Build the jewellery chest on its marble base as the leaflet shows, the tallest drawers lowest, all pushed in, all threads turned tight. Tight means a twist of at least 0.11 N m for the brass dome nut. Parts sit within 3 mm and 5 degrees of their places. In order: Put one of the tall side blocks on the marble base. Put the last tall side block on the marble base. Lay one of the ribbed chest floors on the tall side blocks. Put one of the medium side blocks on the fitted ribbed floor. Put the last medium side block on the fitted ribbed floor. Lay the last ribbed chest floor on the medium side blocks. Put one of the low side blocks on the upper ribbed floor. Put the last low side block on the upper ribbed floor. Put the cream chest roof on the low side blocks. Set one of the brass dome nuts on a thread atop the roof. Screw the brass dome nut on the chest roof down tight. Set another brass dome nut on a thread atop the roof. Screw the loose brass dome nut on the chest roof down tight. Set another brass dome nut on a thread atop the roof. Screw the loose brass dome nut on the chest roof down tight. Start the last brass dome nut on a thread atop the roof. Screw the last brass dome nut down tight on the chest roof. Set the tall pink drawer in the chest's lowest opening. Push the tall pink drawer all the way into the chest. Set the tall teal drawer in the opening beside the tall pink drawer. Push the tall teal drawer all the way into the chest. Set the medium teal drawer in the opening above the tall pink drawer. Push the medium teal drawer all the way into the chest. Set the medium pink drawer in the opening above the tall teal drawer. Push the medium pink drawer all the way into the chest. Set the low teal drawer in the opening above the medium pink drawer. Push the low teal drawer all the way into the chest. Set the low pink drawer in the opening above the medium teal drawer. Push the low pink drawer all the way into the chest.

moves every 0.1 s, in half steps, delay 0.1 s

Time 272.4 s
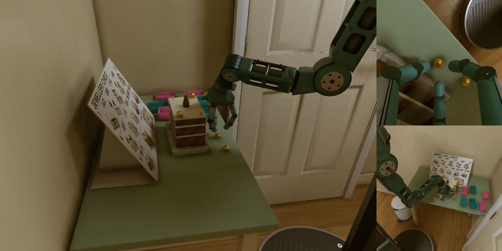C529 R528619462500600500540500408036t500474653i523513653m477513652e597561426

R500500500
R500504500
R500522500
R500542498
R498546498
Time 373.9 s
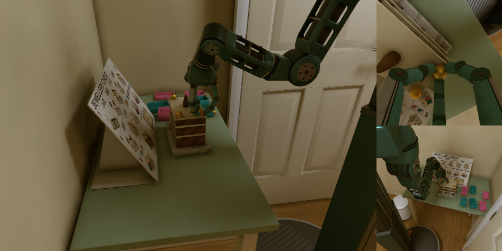C529 R511594444501600500551499414021t500483653i517510652m483510652e580558437

R502502500500390500500m499501500
R504502500500398502500t500503500i498499500m503498500
R502502500500436502500t500505500i496498500
Rt500505500m504498500
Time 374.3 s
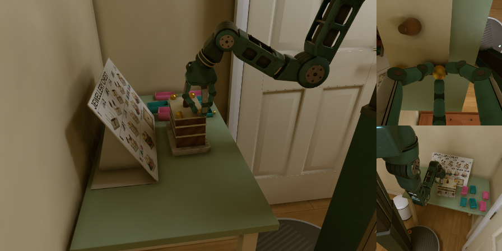C529 R511594444500600500596500473022t500482653i517510652m482510653e588561440

Rt500500499i496498500m501500500
Rt500502499i499499499m502499499
Rt500507497i493496496m508495496
Rt500512495i488493493m513492493
R502502500500506500500m512493494
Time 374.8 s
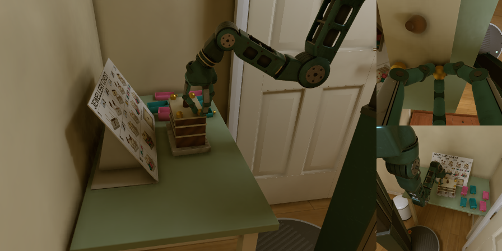C529 R511595444500600500597500476018t500484653i515508652m484509652e589561441

R500500500500544500500
R498498500498586500500m512493494
R498498500500606500500t500511495i488493494m513492493
R500498500500610500500t500512494i487492493m515491492
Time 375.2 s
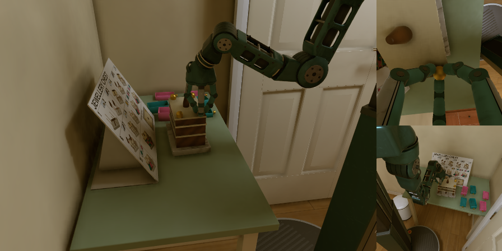C529 R511595445500600499580499439016t500485652i514508652m484509652e587561440

R500498498500610500500t500513494i485491492m516490491
R500500498500602500500t500510496i489493494m512493494
R500500498502566498500t500503498i496498498m504498498
R498498498500518498500t500499500i501500500m499500500
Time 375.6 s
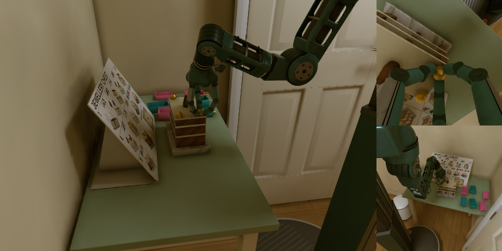C529 R511595444499600500517500401016t500485652i514508652m485509652e578558437

R498498498500460500500t500499500i501501500m499501500
R498496500500414500500t500499500i501501500m498501500
R498496502500392500500t500498500i501501500m498501500
R498498502500390500500t500497499i502501499m497502500
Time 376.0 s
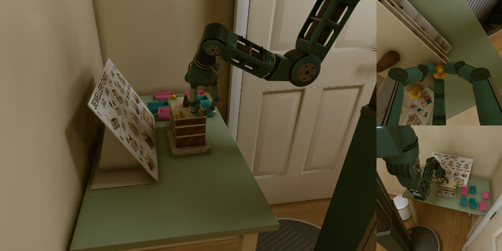C529 R511595444500600500543500410021t500482653i516509652m483510652e580558437

R500502500500390500500i502501499m499500500
R504504498500398500500t500504500i498499500m502499500
R502502500500436502500t500504500m504498500
Rt500504500m504498500
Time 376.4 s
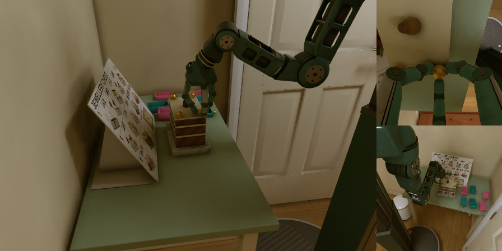C529 R511595444501600500596499473022t500482652i517510652m482510652e588561440

R502502500t500499500i496498500m504498500
R502502500500508500500t500503499i497498499m503498499
R500500500500546498500t500508496i491495495m509495495
R498498502500586498500t500513494i486492492m514492492
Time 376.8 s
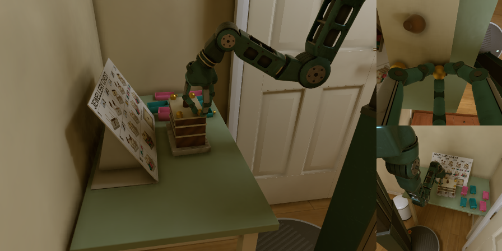C529 R511595444500600500596500471018t500483652i515509653m484509653e589561441

R498498502500606500500t500514493i486491491m515491491
R498496502500610502500t500513494i486492492
R500498500500610500500
R500498500502602500500t500509496i490494494m511493494
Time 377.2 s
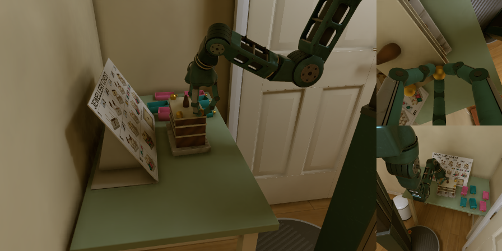C529 R511595444500600499549499413016t500484652i514508652m485508652e583559438

R500498500502564500500t500503498i496498498m504498498
R500498500500518500500t500499500i501500500m499500500
R500496502500460500500t500499500m499501500
R498496502500414500500t500499500i501501500m498501500
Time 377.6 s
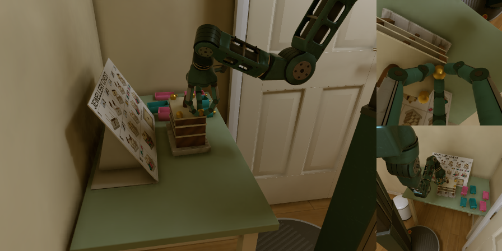C529 R511595444500600499517499402019t500482652i516509652m484509652e576557436

R498496502500392500500t500498500i501501500m498501500
R498498500500390500500
R502502500500392500500i501501499
R504504500500398500500t500502500i498499500m502499500
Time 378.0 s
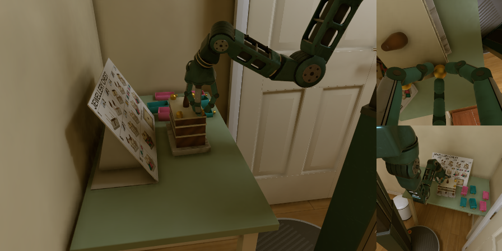C529 R510594444501600500581499442023t500481652i517510652m482510652e585560439

R502502500500434502500t500505500i497498500m504498500
hold
R502502500t500499500i496498500m499500500
R502502500500510500500t500504498i495497498m506497497
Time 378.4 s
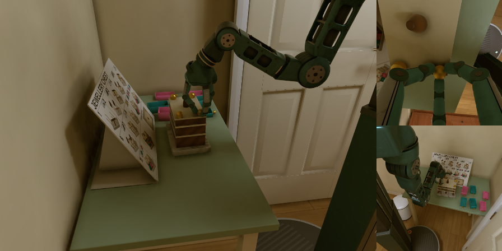C529 R511595444500600500597500477019t500483653i516509652m484509653e589561441

R500500500500546498500t500509495i489494494m512493493
R498498500500586498500t500510496
R498498500500604500500t500510495m512493494
R498496500500608502500t500510495i489493493m513492493
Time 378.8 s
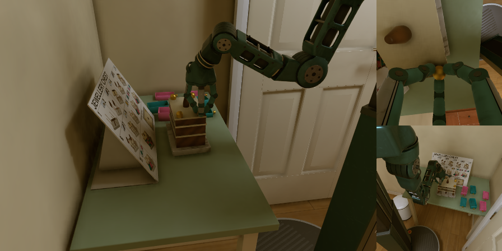C529 R511595444501600499579499439016t500484652i514508652m485509652e587561440

R500498500500610500500t500511495i487492492m515491492
R500498498502602500500t500509496i489494494m512493494
R500498498502566500500t500503499i497498499m504498499
R498498500500518500500t500499500i501500500m499500500
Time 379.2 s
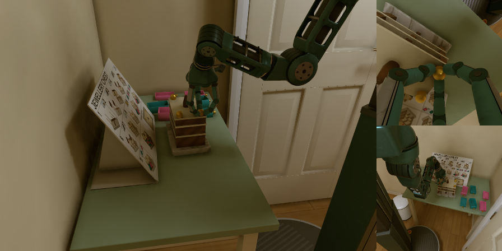C529 R511595444500600500517500401016t500484652i514508651m485509652e578558437

R498496500498460498500t500499500i501501500m499501500
R498496502500414498500t500498500i501501500m498501500
R498498502500392500500t500498500i501501500m498501500
R498498500500390500500
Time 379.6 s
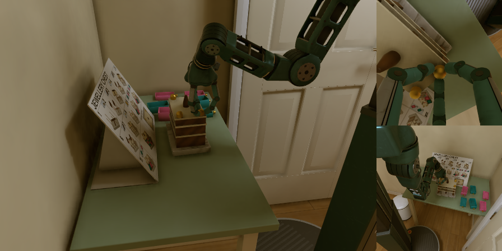C529 R511594444501600500551499414021t500482652i517510652m483510652e580558437

R502500500500390502500i501500499
R504504500500398502500t500503500i498499500m502499500
R502504500500436502500t500505500i501500500m504498500
hold
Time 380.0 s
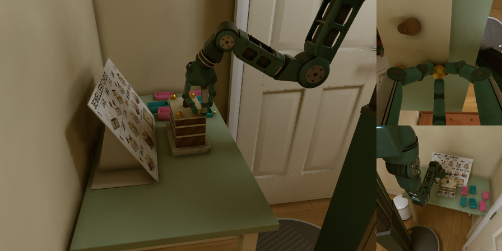C529 R511595444500600500596500472022t500482652i517510652m483510652e589561440

Rt500501500i499500500m501500500
R502500500500508498500t500504498i494496498m506497497
R500500502500546498500t500508496i488493495m511494494
R498498502500586500500t500511494i486492493m514492492
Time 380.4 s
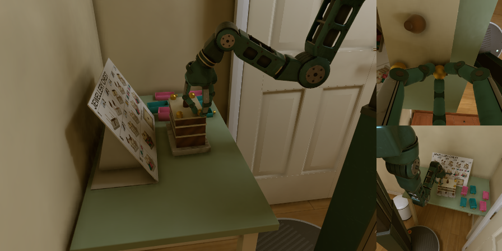C529 R511595444501600500596499471018t500484653i515509652m484509652e589561441

R498496502500606500500t500509495i489494494m512493493
R500496500500608500500t500510495i488493494m513492493
R500498500500610500500t500511494i487492492m515491491
R502498498502602500500t500509496i490494495m512493494
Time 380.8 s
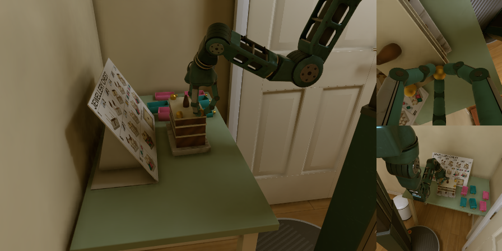C529 R511595444501600499549499413016t500485652i514508652m485509652e582559438

R502498498502564500500t500503499i496498498m504498498
R500498498500518500500t500499500i501500500m499500500
R500496500500460500500t500499500i501501500m498501500
R498496502500412500500t500498500i501501500m498501500
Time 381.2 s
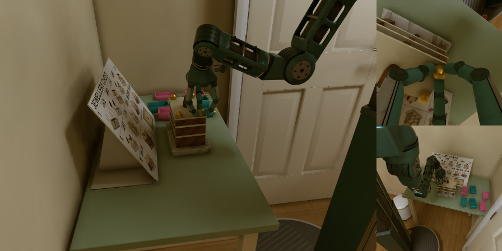C529 R511595444500600499517499401019t500483652i516509652m484509652e576557436

R498498502500392500500i502501500m498501500
R498498500500390500500t500498499
R502502500500390500500
R504504500500398502500t500502500i498499500m502499500
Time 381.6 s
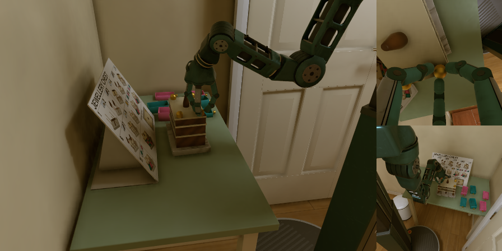C529 R510594444501600500581499442024t500481652i518510652m482510652e584560439

R502502500500436502500t500503501i496498500m503498500
R502500500t500503501
Rt500499500i496498500m499500500
Rt500503498i497498498m503498498
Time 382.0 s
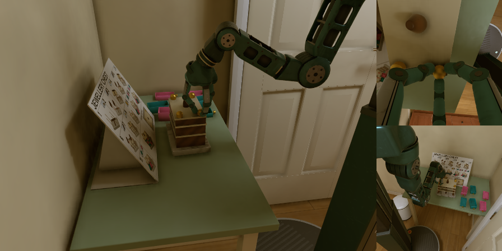C529 R511595444500600500597500477020t500482653i516509653m483510652e589561441

Rt500508496i491495495m510494495
Rt500510496i490494494m511493495
R500500500500508500500
R498498500500544500500
R496498500500586500500m510494495
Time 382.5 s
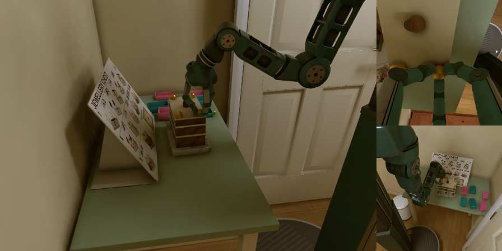C529 R511595444500600500597500476017t500483652i514508652m485509652e589561441

R498498502500606500500t500510495i490494494m511493494
R498498500500608500500t500511495i488493493m513492493
R500498500500610500500t500512494i486492492m514491492
R500500500502604500500t500509496i489493494m511493494
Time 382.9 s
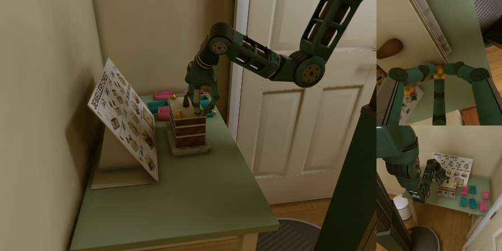C529 R511595444500600499558499419017t500484652i514508651m485509652e583559438

R500500498502566500500t500503499i496498499m504498499
R500498500500516500500t500499500i501500500m499500500
R498498500498458500500t500499500i501501500m499501500
R498498502500414498500t500498500i502501500m498501500
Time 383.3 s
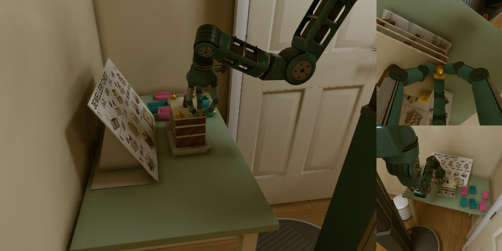C529 R511595444499600500514500401018t500483652i515509652m484509652e576557436

R498496502500394500500m498501500
R498498500500390500500i501500499
R502502500500390500500
R504504500500398502500t500502500i498499500m502499500
